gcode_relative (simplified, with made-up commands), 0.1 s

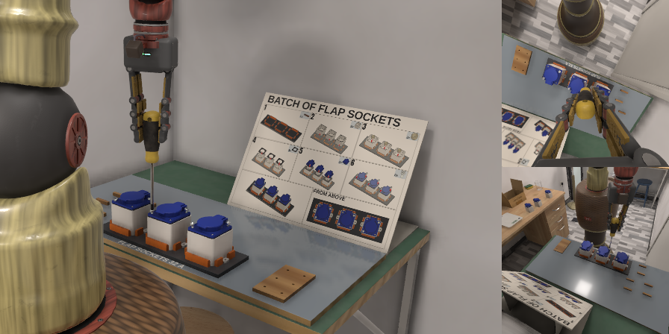R 508 277 254, 0 0 -100, -43 90 0, 31. Camera -309 -507 559, 79 53 -31, 57 -82 5

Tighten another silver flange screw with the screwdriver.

G91 G1 X0.1 Y-0.6 Z0.1 A0.0 B-0.1 C-11.7 S21.6
